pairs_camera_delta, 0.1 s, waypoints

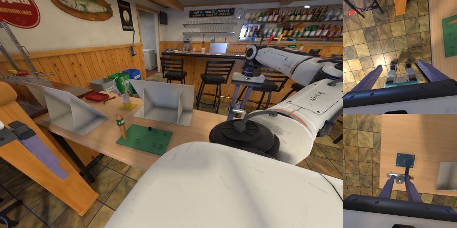R 369 -51 636, 0 83 56, -92 -22 34, 38. L -262 160 187, 0 82 57, 41 -52 75, 128. Base. Head -66 34. Camera 1394, 0 -82 -57

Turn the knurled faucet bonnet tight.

R: position x=+0 y=+0 z=+0 rotation rx=+0.0 ry=-0.5 rz=-0.1 grip=-38 | L: position x=-1 y=+1 z=+0 | base forward=+0 left=+0 turn_left=+0.0 | head pan=+0.8 tilt=-0.3
